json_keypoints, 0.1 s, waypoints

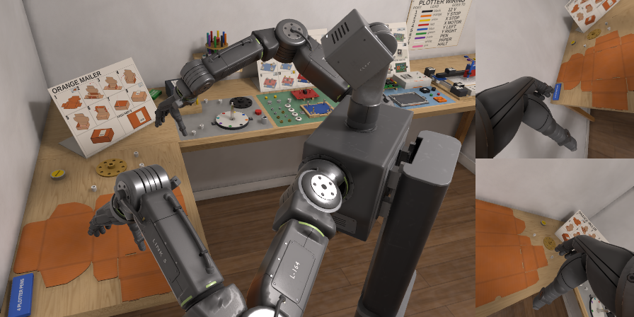R 565 49 1184, 0 0 -100, 100 0 0, 81, tips 13 -10 103, 18 89 104, 3 90 105, -11 90 102, -24 88 86. L 369 432 1188, 0 0 -100, -100 0 0, 81, tips 13 10 103, 18 -89 104, 3 -90 105, -11 -90 102, -24 -88 86. Base. Camera -115 785 1769, 43 -70 -57, -85 -53 1
{"right": {"points": [565.2, 49.4, 1303.7, 514.8, 49.1, 1183.8, 615.4, 49.1, 1183.7], "thumb": [12.5, -10.3, 103.3], "index": [17.8, 89.0, 104.3], "middle": [3.3, 89.6, 105.3], "ring": [-10.6, 89.9, 102.2], "little": [-23.6, 87.8, 85.8]}, "left": {"points": [368.9, 432.4, 1307.7, 318.6, 432.1, 1187.7, 419.2, 432.0, 1187.7], "thumb": [12.6, 10.4, 103.3], "index": [17.7, -89.1, 104.2], "middle": [3.3, -89.6, 105.2], "ring": [-10.5, -90.1, 102.1], "little": [-23.7, -87.9, 85.7]}, "base": [0.0, 0.0, 0.000]}

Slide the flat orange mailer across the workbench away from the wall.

{"right": {"points": [567.0, 49.3, 1302.5, 516.6, 49.1, 1182.5, 617.2, 49.2, 1182.4]}, "left": {"points": [370.3, 432.2, 1306.7, 319.9, 432.2, 1186.7, 420.5, 432.1, 1186.6]}, "base": [70.6, -155.3, 0.371]}
